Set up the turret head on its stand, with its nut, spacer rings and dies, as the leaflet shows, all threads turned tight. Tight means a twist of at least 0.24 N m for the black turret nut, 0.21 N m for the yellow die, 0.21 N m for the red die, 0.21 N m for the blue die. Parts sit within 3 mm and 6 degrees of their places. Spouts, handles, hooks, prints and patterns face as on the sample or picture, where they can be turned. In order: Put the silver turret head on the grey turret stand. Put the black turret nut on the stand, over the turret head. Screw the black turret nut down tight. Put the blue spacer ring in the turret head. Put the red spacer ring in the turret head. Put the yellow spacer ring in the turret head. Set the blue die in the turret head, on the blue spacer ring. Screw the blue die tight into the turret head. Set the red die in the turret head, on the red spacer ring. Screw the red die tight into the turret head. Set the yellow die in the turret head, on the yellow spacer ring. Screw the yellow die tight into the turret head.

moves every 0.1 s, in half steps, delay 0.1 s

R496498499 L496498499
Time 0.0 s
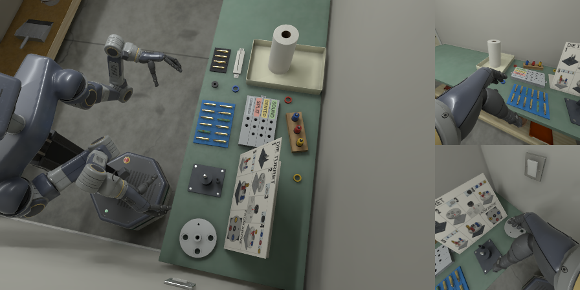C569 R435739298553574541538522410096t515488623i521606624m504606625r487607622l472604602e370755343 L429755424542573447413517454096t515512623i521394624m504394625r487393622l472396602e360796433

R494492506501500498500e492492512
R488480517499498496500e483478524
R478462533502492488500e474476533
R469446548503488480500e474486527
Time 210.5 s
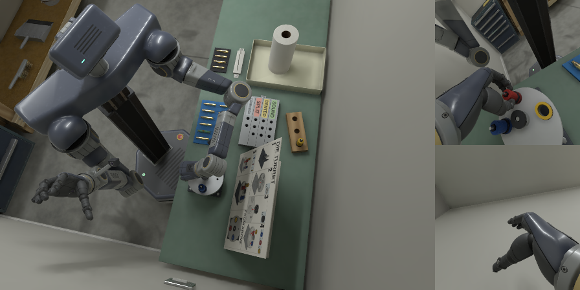C569 R402661278545450426460415534096t515488623i521606624m504606625r487607622l472604602e388786317 L453788329501600500597499476019t515470624i524437625m506435624r490458556l478459551e502743393

L496498501500572500500i499509498m500509497
L496498501500538500500t500490497i499505499m500505498
L496498501500492500500t500499500i499500500m500501500r500501500
L497498501500452500500t500501500i500498500m500498500e517512536
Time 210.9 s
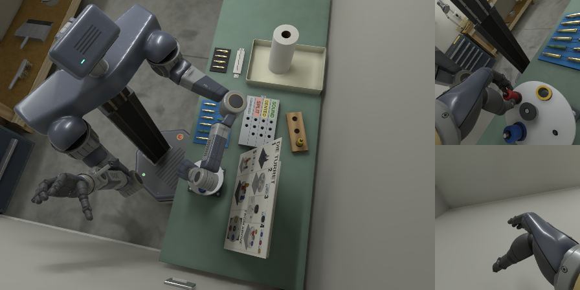C569 R401661278545450426460415534096t515488623i521606624m504606625r487607622l472604602e388786317 L453788329500600500580500439019t516471624i524437625m506436625r490457556l478459551e497739380

L497498501500420500500t499502500i500497500m500497500
L497500501500404500500t500503500i500497500m500496500e530526584
L499500504500400500500t500502499m500498500
L499498504500400500500
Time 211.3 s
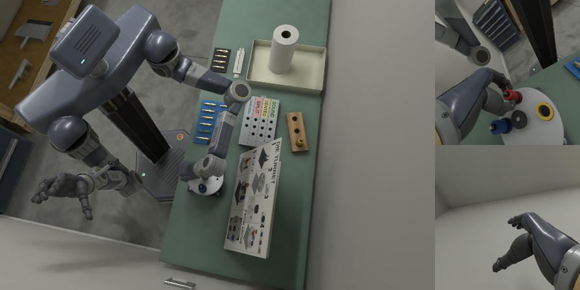C569 R401661278545450426460415534096t515488623i521606624m504606625r487607622l472604602e388786317 L453788328501600500600499497026t515474624i524433625m506432625r490458556l478459551e502743393

L499498504499400502500t500502500i500498500m500499500r499500503l501502502e513518587
L499498502497402501500i500498500r500501504l500502505
L497498501498404499500i500498500r500501507l500502505e500516561
L496498501500404500500e484540541
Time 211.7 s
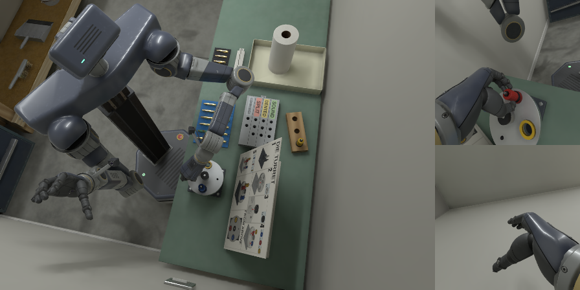C569 R401661278545450426460415534096t515488623i521606624m504606625r487607622l472604602e388786317 L453788329501600500575500566030t515476624i524431625m506431625r490459559l478461554e505747412

L497500501499406502500r500501504
L500500500500408500500r500500502l501500502
L500500500500404500500r500500502
L498498499500400500500
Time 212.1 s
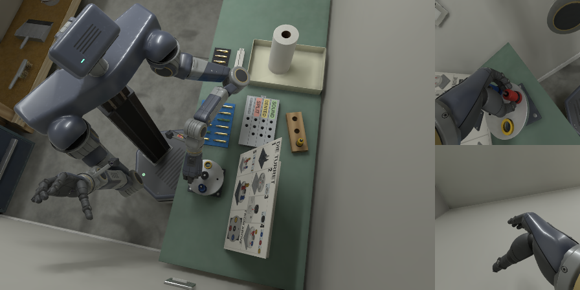C569 R401661278545450426460415534096t515488623i521606624m504606625r487607622l472604602e388786317 L453788329500600500513500599031t515476624i524430625m506431625r490460564l479461557e501755418

L498498499501400498500r500500501l500500502
L500500500501404498500t500496500i500505500m500504500e464522407
L500500500501422498500
L500500500501450498500t500496500i500505500m500504500e477504444
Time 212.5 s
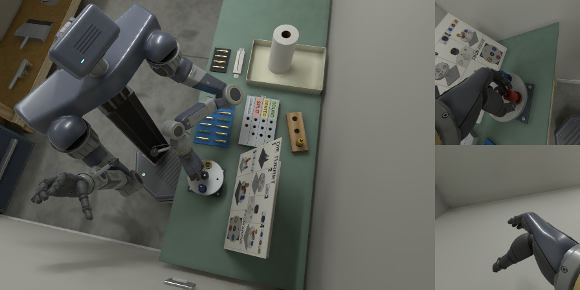C569 R401661278545450426460415534096t515488623i521606624m504606625r487607622l472604602e388786317 L453788329499600499444500583027t515474624i524433625m506433625r490460566l479461559e493764403

L499502504503494499500t500499500i499500500m501500500
L501500503503536499500t501490498i499504499m500504499r500500499l500500499
L501500503501572498500t502478492i498511496m500509496r500500497l501500497e540476569
L501500504500592500500t503469488i498515495m499514494
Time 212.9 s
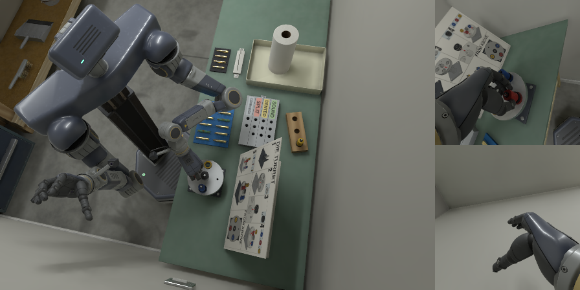C569 R401661278545450426460415534096t515488623i521606624m504606625r487607622l472604602e388786317 L453788328500600500449500586020t516471624i523436625m506435625r490460565l479461559e493763400

L501500503500600500500t502473489i498513495m500512495r500500497l501499497
L499498502500600500500t501475490i498514495r500500497l501500497e538446562
L499498502500598500500t500477491i499513496m500511496l500500498
L500498500499594502500t499481494i499511497m499510497r500500497l500500498
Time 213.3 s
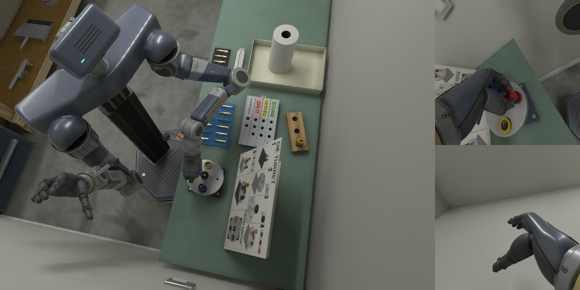C569 R402661278545450426460415534096t515488623i521606624m504606625r487607622l472604602e388786317 L453788329501600501521499598018t517469623i523437625m506436624r490460561l480461555e501754416

L500498500499592502500t499483494i499509497m499508497l500500498
L500498500499592502500t499486496i499507498m500507498r500499497l500499498
L500498500500594500500t499488497i499506498m500505498
L500498500500598500500t499490497l500499499
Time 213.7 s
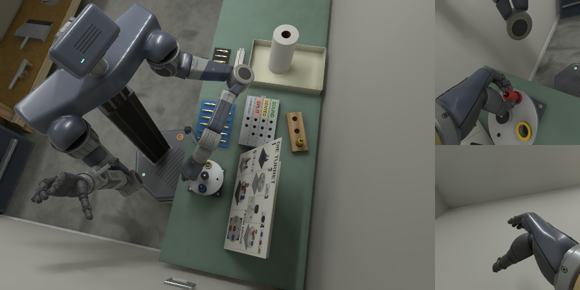C569 R401661278545450426460415534096t515488623i521606624m504606625r487607622l472604602e388786317 L453788329500600500580499561019t516470624i524437625m506436625r491459558l479460553e505747414

L500500500500600500500i499505499m500505498r499499499l500499499
L498500499500602500500t498490497r499499499e483478408
L498498499502602501500t498489497l500499499
L497498501502600501500t499488496i499506498m500506498r500499499e469470405
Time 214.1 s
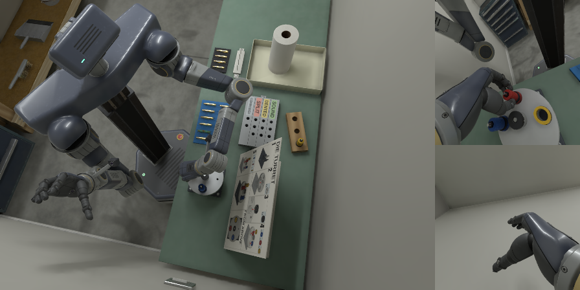C569 R402661278545450426460415534096t515488623i521606624m504606625r487607622l472604602e388786317 L453788329501600500599499489019t516470624i524437625m506436625r490458557l478459551e503743397

L497498501500586500500
L497498501500564500500r500499499
L497498501501538498500t499487496i499507498
L497498501501516498500t499485496m500507498
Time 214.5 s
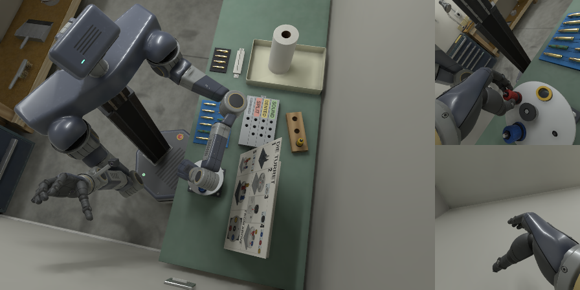C569 R401661278545450426460415534096t515488623i521606624m504606625r487607622l472604602e388786317 L453788329500600500578500437019t516470624i524437625m506436625r490457556l478458551e497739381

Lt499484495m500507497
Li498508498m500508497
Lt499486496i498507498m500507497
L497498501500486500500t500494498i499503499m500503499e506500508
L497498501500464500500t500501500i501500500m500499500
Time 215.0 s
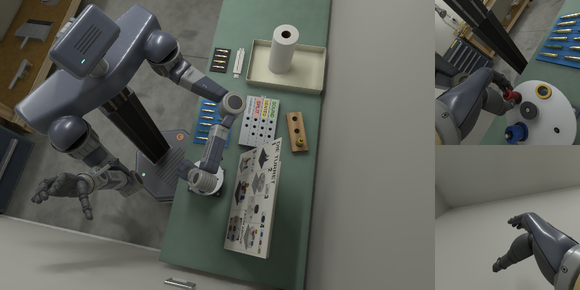C569 R402661278545450426460415534096t515488623i521606624m504606625r487607622l472604602e388786317 L453788329500600500575500434019t516470624i524437625m506436625r490457556l478458551e496738379

L497498501500436500500t500502500i501498500m500498500e525514551
L497498501500414500500t500502500i500497500m500497500
L499500504500404500500t500503500i500497500m500496500e529528588
L499500504498402499500m500497500
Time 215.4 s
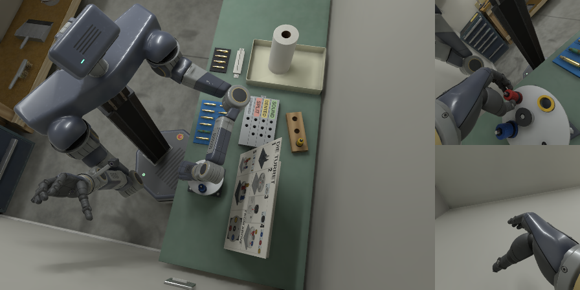C569 R401661278545450426460415534096t515488623i521606624m504606625r487607622l472604602e388786317 L453788328500600500596500474024t516473624i524435625m506434625r490457556l478458551e501741389

L499498504498400499500i500497500r500500501e518522591
L499498502500400500500r500503503l500501501
L499498502499404502500i499498500m500499500r500502506l500502505e508506570
L497500501499408502500t499501500r500501504l500501504e501512558
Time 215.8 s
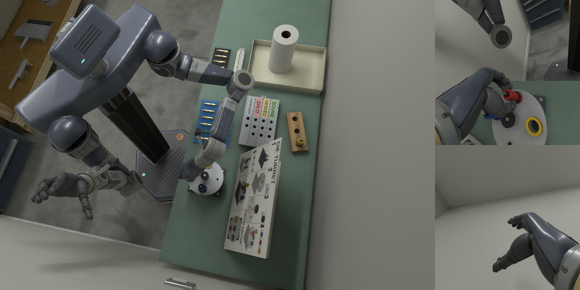C569 R401661278545450426460415534096t515488623i521606624m504606625r487607622l472604602e388786317 L453788329501600500588499548029t516475624i524432625m506431625r490458557l478459551e505746409

L497500501500408500500r500500503l500501503e493524538
L497498501500408500500i500499500r500500502l501502503
L498498499500408500500r500500502l501501503
L498500499500404500500r500500502
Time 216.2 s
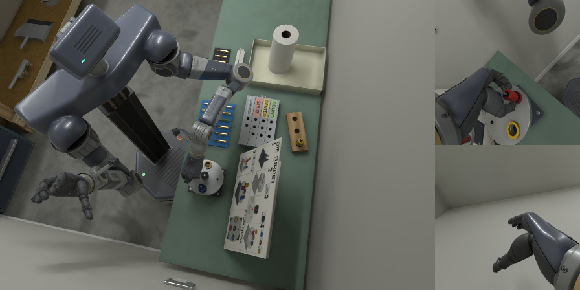C569 R402661278545450426460415534096t515488623i521606624m504606625r487607622l472604602e388786317 L453788329500600500536500593031t515476624i523431625m506430625r490460562l478461556e504750418

L500498500500400500500r500500502l500500502
L500498500501400498500r500500502
L500500500501408498500t500496500i500505500m500504500r500500502l500500501
L500500500501426498500
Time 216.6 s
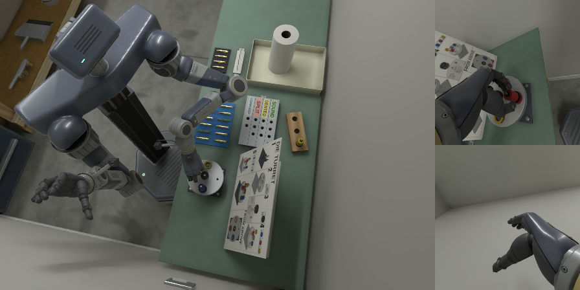C569 R402661278545450426460415534096t515488623i521606624m504606625r487607622l472604602e388786317 L453788329499600500464500593031t515476624i524430625m506430625r490460565l478462559e497760407

L499500502501458498500i500505500m500504500
L499502502501504498500t500497500i500503500m500503500e504492499
L501502503501544498500m500501500e531478540
L501500504503576499500t502484495i499508497m500507497r500500498l501499499
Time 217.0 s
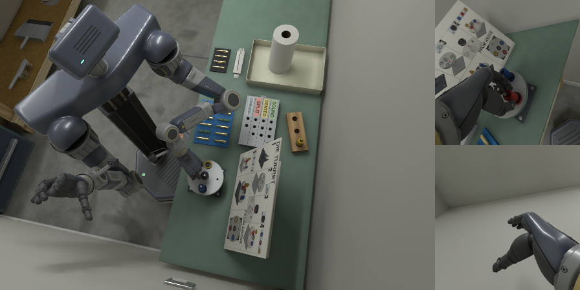C569 R401662278545450426460415534096t515488623i521606624m504606625r487607622l472604602e388786317 L453788328500600500438500578023t515473624i524436625m506434625r490460566l478462559e492763398

L501500504502594501500t503471489i498514495m499513495r500500497l501499497
L499500502500600500500t502472489i498514495m499513495e539452577
L499498502500600500500i498514495r500500497l501500497
L499498502499596502500t501476492i498513496r500500497
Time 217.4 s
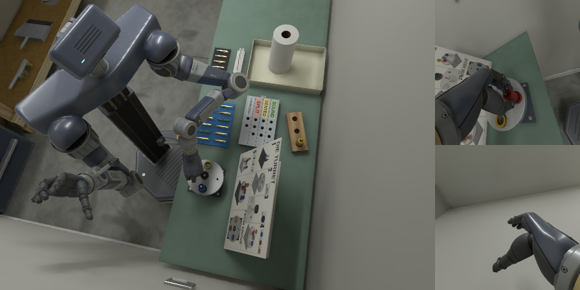C569 R402661278545450426460415534096t515488623i521606624m504606625r487607622l472604602e388786317 L453788329501600501498499600018t516469623i524437625m505436624r490459563l479461557e501755414

L500498500499592502500t501479493i498512496m501510496l500500498
L500498500499592502500t500482494i498510497m501509497r500500497l500500498
L500498500499592502500t500487496i498507498m501506498l500500498
L500498500499594502500t499489496i499506498m500505498r500499497l500499498
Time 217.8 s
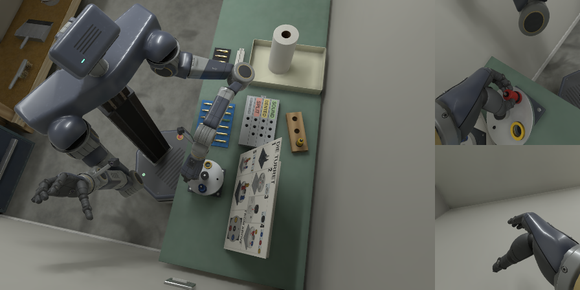C569 R402661278545450426460415534096t515488623i521606624m504606625r487607622l472604602e388786317 L453788329501600501565499576018t516470624i524437625m506436625r490460560l479461554e505746415

L498498499500598500500t499490497l500499498
L498498499498600499500t499491497m500505498
L497498501500600500500t499488497m500506498r499499499l500499499e482476409
L497498501500600500500t500485496i498507498m500507498
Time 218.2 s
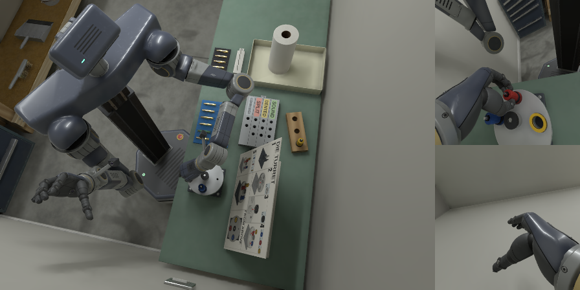C569 R402661278545450426460415534096t515488623i521606624m504606625r487607622l472604602e388786317 L453788329500600500599500513019t516471624i524437625m506436625r490459557l479460552e504744400

L497498501500598500500t500483495i498508498m500508497r500499499l500499499e468470409
L497498501500580500500r500499499
L497498501501560498500t500484495m500507497
L497498501501534498500t500485496i499507498m500506498
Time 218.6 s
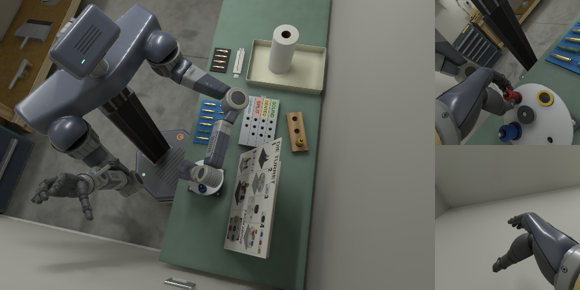C569 R402661278545450426460415534096t515488623i521606624m504606625r487607622l472604602e388786317 L453788329499600500584501446019t515471624i524437625m506436625r490458556l478458551e498738382

Lt500486496
Lt499487496i499506498
Lt499488497m500505498
L497498503498498499500t499491498i499504499m500504499
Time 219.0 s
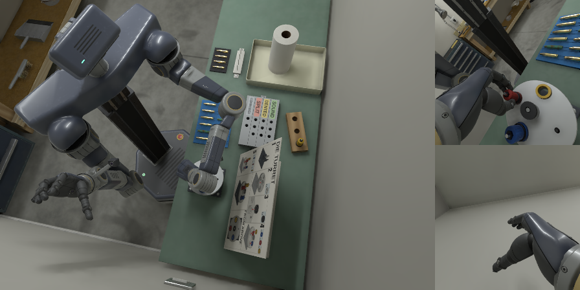C569 R402661278545450426460415534096t515488623i521606624m504606625r487607622l472604602e388786317 L453788329500600501575501434019t516471624i524437625m506436625r490457556l478458551e496737378

L497498503498480499500t500497499i500502499m500502499e510500514
L497498501500458500500t500501500i500499500m500499500
L499498502500432500500t500501500i500498500m500498500
L499500502500412500500t500502500i500497500m500496500e532524579
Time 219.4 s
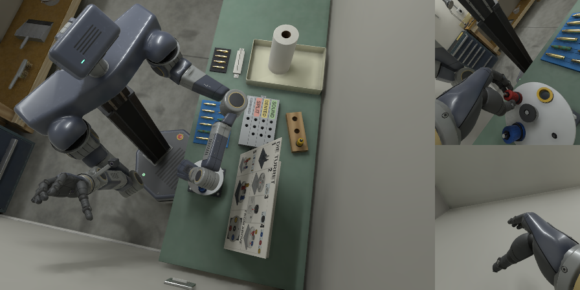C569 R401661278545450426460415534096t515488623i521606624m504606625r487607622l472604602e388786317 L453788328500600500585500447021t515473624i525437625m506436625r490457556l478458551e498738382

L501500504500402500500t501503500i500496500m500496500
L501500504500400500500m500497500e523522593
L499498502498400499500t500501500i500497500m500498500r500502502l500501501
L497498501498400499500r500502506l501502505
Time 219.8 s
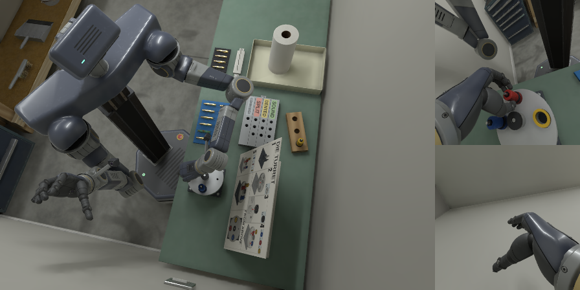C569 R402661278545450426460415534096t515488623i521606624m504606625r487607622l472604602e388786317 L453788329500600500599500516029t516476624i524432625m506432625r490457556l478458551e504744401

L497500501500404500500t499501500i499498500r500500505l500501504
L497500501500408500500r500500503l501502504
L497498501499410502500r500500502l500501504
L497498501500412500500r500500502l501501504e490526511
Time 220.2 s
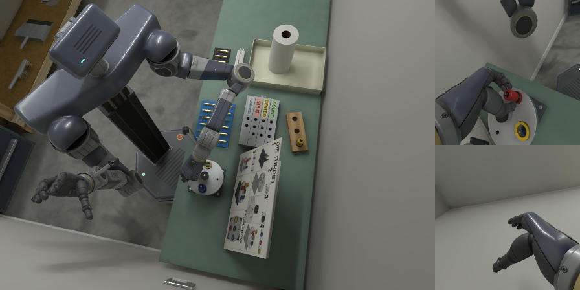C569 R401661278545450426460415534096t515488623i521606624m504606625r487607622l472604602e388786317 L453788329501600500563499578031t515476624i524430625m506431625r490459561l478460555e505746416

L499500502500410500500r500500502
L498500499500406500500r500500502
L500498500500404500500r500500502
L500498500501402498500e463538416
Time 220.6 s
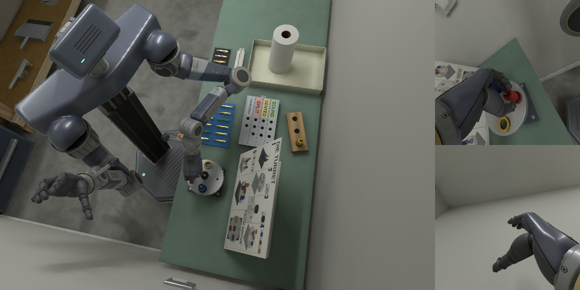C569 R402661278545450426460415534096t515488623i521606624m504606625r487607622l472604602e388786317 L453788329500600500499500600032t515477624i523430625m506431625r490459564l479461559e501754415

L500500500501406498500t500495500i500504500m500504500r500501502
L500500500501426498500r500501501
L499502502503450499500i500504500m500504500
Lt500496500i500504500m500504500
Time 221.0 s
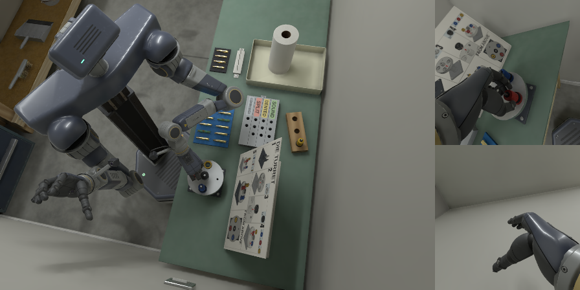C569 R401661278545450426460415534096t515488623i521606624m504606625r487607622l472604602e388786317 L453788328499600499437500578025t515473624i523433625m506433625r490460566l479461559e493762398

L499500502501504498500t500501500i500504500m500504500e506492500
L501500503501526498500t500497499i500501499m500501499e522484522
L501500504500550500500t502480493i499507497m500508496r500500498l500499499
L499500504500576500500t504465486i498514495m499514494r500500497l500500497
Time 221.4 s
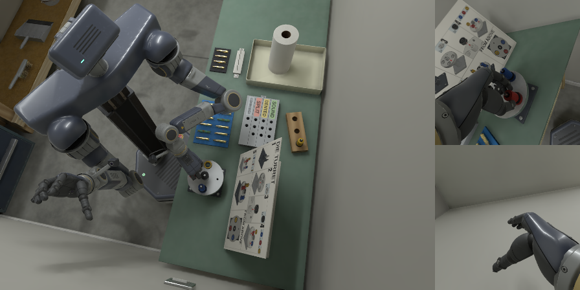C569 R401661278545450426460415534096t515488623i521606624m504606625r487607622l472604602e388786317 L453788328500600500437500577022t515473624i524436625m506436625r490460566l479461559e493761397

L499498502500594500500t505460481i497518494m499517492r500500497l501500497e544460587
L499498502500600500500i497518493r500500497l501499497
L499500502500600500500t504463482i497519493m500518492r500500497l501499497
L499500502500594500500t503466484i498518493m500517492r500500497
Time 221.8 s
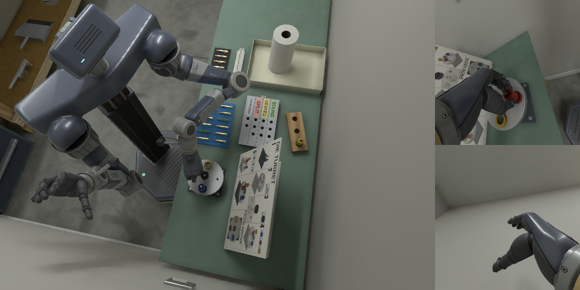C569 R402661278545450426460415534096t515488623i521606624m504606625r487607622l472604602e388786317 L453788329501600501497499600018t516469624i523436625m506436624r490460562l479461556e502753414

L498498499499590502500t502468486i498517494m500516493r500500497l500500498
L498498499499588502500t502471488i498515495m499515494r500499497l500500498
L497498501499586502500t501474490i498513496m499513495
L497498501500592500500t501476491i499512496m499512495r500499498l500499498
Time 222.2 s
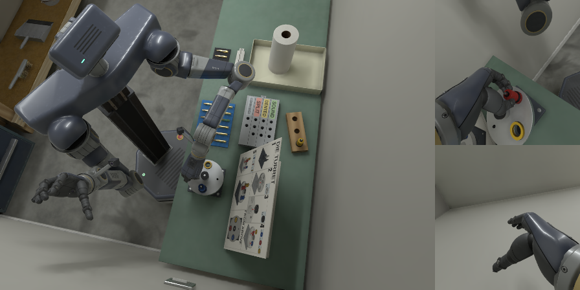C569 R402661278545450426460415534096t515488623i521606624m504606625r487607622l472604602e388786317 L453788329500600500562499578018t516469624i523436625m506436625r490460559l479460553e506745416

L498500499500598500500t501478492i499511497
L497498501500600500500m500511496r499499499
L497498501500600500500t500479492l500499499e483476408
L497500501500602500500r499499499
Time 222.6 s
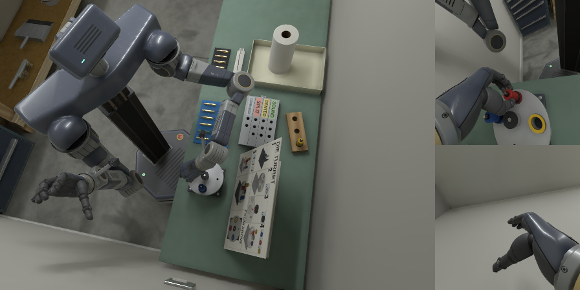C569 R402661278545450426460415534096t515488623i521606624m504606625r487607622l472604602e388786317 L453788329500600500598500518018t516469624i524436625m505437625r490459557l479459551e504744402

L497498503500600500500
L497498503500586500500t495477492i498512496r500499499e469472424
L499498504498564499500
L499498504499538497500t490477491r500499500
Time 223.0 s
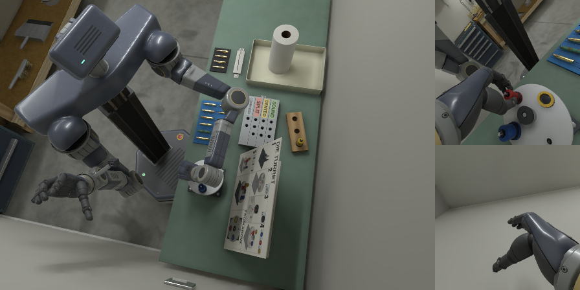C569 R401661278545450426460415534096t515488623i521606624m504606625r487607622l472604602e388786317 L453788328499600500586501448016t522469624i524437625m505438624r490458556l478458550e498738383

L497498501501516498500t489479492i499509497
Lt488480492m501509496
L498498499498500499500t487481493i499507498
Lt493484494i499506498m501508496
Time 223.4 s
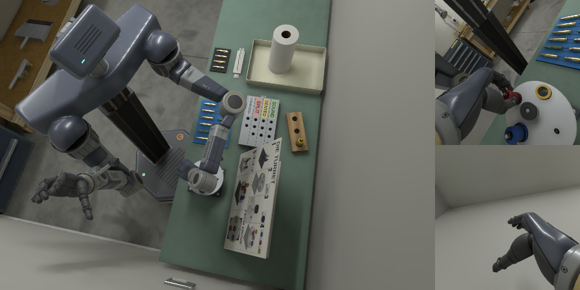C569 R402661278545450426460415534096t515488623i521606624m504606625r487607622l472604602e388786317 L453788329500600501575501434015t522468624i524439624m505438625r490457556l478458550e496736378

L497498501498498499500t494492498i499503499m500504498
L496498499498494499500t501500500i500499500m499501500
L496498499498478499500t501502500i500498500m499499500
L496500499498460499500t500503500i500497500m499498500
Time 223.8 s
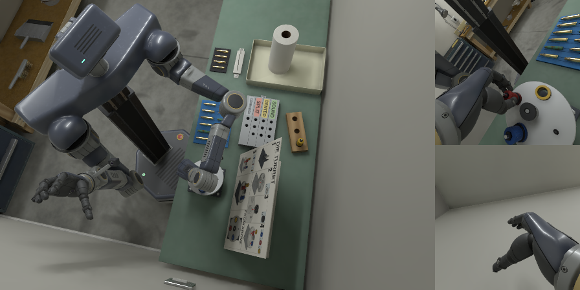C569 R402661278545450426460415534096t515488623i521606624m504606625r487607622l472604602e388786317 L453788329500600501576501436017t522469624i524438624m505436625r490457556l478458550e497737379

L498500499498438499500t499503500i500496500m500497500e525514551
L499500502498418499500t496505500i500494500m500496500r500501502l500500502
L501500504500422500500t494505500i500494501m501496500r500501504l500501503
L501498504500440500500t493499500i500499501m501501500r500502509l501503509e515516554
